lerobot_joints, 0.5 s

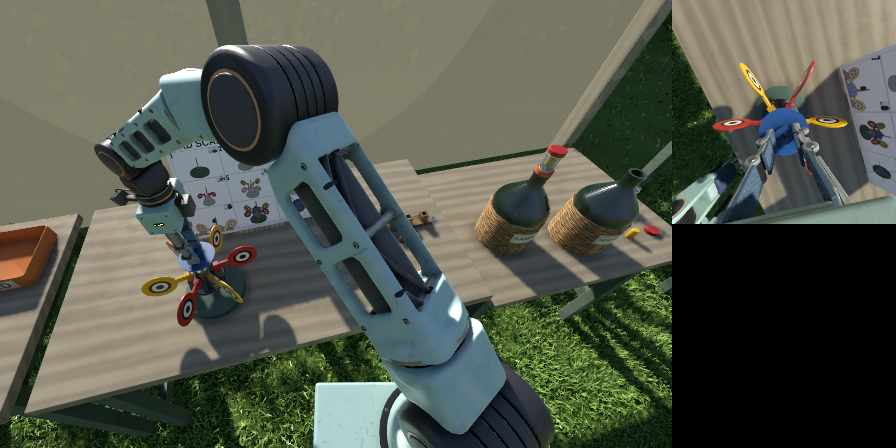R joints -38 48 22 78 -19 57 -35, 396 466 192, 0 1 -100, 99 15 0, 28. Torso joints 441. Base. Camera -4 134 772, 64 0 -77, -1 -100 0
{"j1.pos": -38.4, "j2.pos": 47.9, "j3.pos": 21.7, "j4.pos": 78.3, "j5.pos": -18.9, "j6.pos": 57.1, "j7.pos": -34.9, "grip.pos": 20, "t1.pos": 441.2, "forward.pos": 0.0, "left.pos": 0.0, "turn_left.pos": 0.0}

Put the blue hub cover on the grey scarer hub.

{"j1.pos": -39.1, "j2.pos": 48.3, "j3.pos": 21.6, "j4.pos": 79.4, "j5.pos": -19.0, "j6.pos": 55.7, "j7.pos": -33.9, "grip.pos": 0, "t1.pos": 441.2, "forward.pos": 0.0, "left.pos": 0.0, "turn_left.pos": 0.0}
